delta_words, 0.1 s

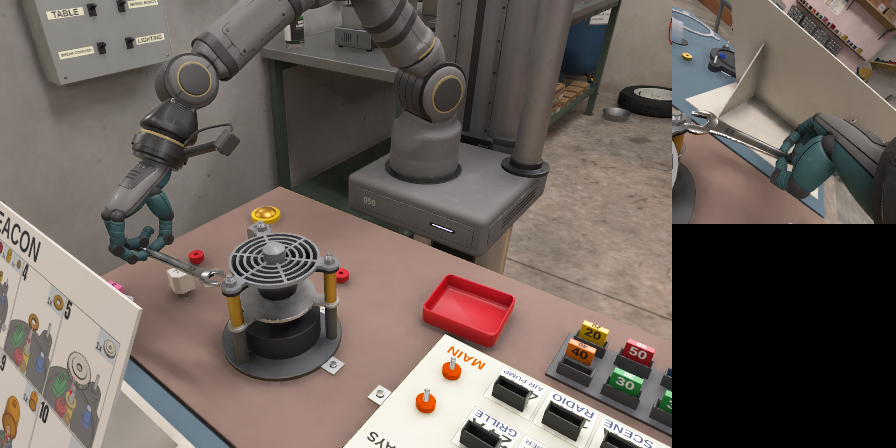R -229 337 478, 8 98 -17, -66 -8 -75, 0, tips 12 28 90, 16 46 91, 5 27 69. Base. Camera 470, -1 52 85, 100 2 0

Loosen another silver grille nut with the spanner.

R right 7 down 2 near 1 tipaway 0 open 1t506521488i504482485m500500500 B500500500
